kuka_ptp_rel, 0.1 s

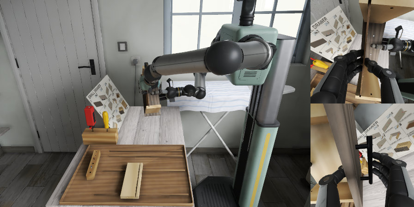R joints 22 38 -87 120 72 -24 140, 523 -85 228, 98 19 -4, 12 -79 -60, 47, tips 0 -34 145, 23 31 146, 0 31 146, -23 31 146. L joints 107 56 -117 115 -21 17 169, 546 68 329, 20 -79 -58, -97 -22 -3, 0, tips 0 11 144, 23 -3 146, 0 -3 146, -23 -3 146. Torso joints 824. Base. Camera 453 1106 725, 4 -91 -42, -100 -4 -2

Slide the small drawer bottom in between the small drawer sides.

R: GRIP(32.5)
